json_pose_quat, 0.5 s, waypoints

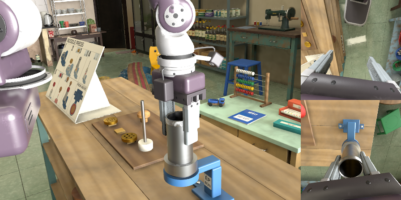R -23 -482 1023, 0 0 -100, -89 -45 0, 50. L 347 -40 1193, 0 0 -100, 0 100 0, 94. Base. Camera -552 -321 1287, 92 -19 -33, -22 -97 -6
{"right": {"position": [-0.023, -0.482, 1.023], "rotation": [0.000, -0.851, 0.525, 0.000], "gripper": 0.050}, "left": {"position": [0.347, -0.040, 1.193], "rotation": [0.000, 0.000, 1.000, 0.001], "gripper": 0.094}, "base": [0.000, 0.000, 0.000]}

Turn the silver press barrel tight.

{"right": {"position": [-0.022, -0.481, 1.024], "rotation": [0.001, -0.851, 0.526, 0.000], "gripper": 0.062}, "left": {"position": [0.347, -0.039, 1.193], "rotation": [0.000, 0.000, 1.000, 0.000]}}
